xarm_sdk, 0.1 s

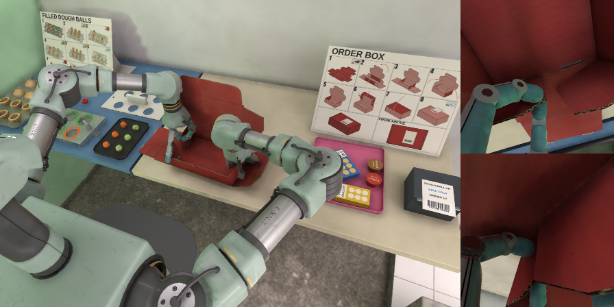R 566 -114 819, 38 -1 -93, 4 100 0, 4, tips 0 -12 132, 7 5 133, -7 5 132. L 562 117 847, -2 -1 -100, -99 -11 2, 73, tips 0 119 121, 5 1 135, -10 -3 138. Base. Camera -17 -370 1593, 58 30 -76, 37 -92 -8
right.set_servo_cartesian([565.9, -114.5, 818.7, 179.7, 22.1, 177.5])
right.set_gripper_position(23)
right.move_thumb(0.0, -12.4, 131.6)
right.move_index(7.0, 5.3, 132.9)
right.move_middle(-6.7, 5.2, 132.4)
left.set_servo_cartesian([561.9, 117.4, 846.8, 178.8, -0.2, -83.5])
left.set_gripper_position(437)
left.move_thumb(0.0, 118.7, 120.7)
left.move_index(4.7, 0.9, 134.7)
left.move_middle(-9.6, -2.8, 138.5)
base.move(0.0, 0.0, 0.0)

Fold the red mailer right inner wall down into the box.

right.set_servo_cartesian([555.5, -114.3, 844.1, 179.7, 22.1, 177.4])
right.set_gripper_position(97)
right.move_thumb(0.0, -20.4, 132.6)
right.move_index(15.0, 9.3, 132.9)
right.move_middle(-14.7, 9.2, 132.4)
left.set_servo_cartesian([561.6, 118.0, 838.3, 179.9, 0.0, -83.3])
left.set_gripper_position(422)
left.move_thumb(0.0, 115.7, 124.5)
left.move_index(-8.2, 3.0, 125.7)
left.move_middle(4.5, 2.5, 129.5)
